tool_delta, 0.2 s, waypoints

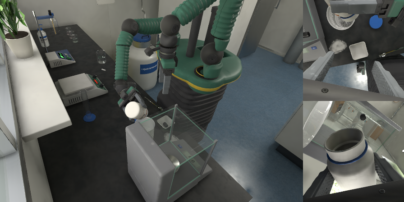R -32 564 583, 41 -11 -91, 62 -69 37, 71. L 79 476 672, 0 100 0, -15 0 99, 78. Base. Camera 780, 3 65 76, 100 -5 0

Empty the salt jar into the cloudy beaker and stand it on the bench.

R488485489513498535491 L500500500 B500500500
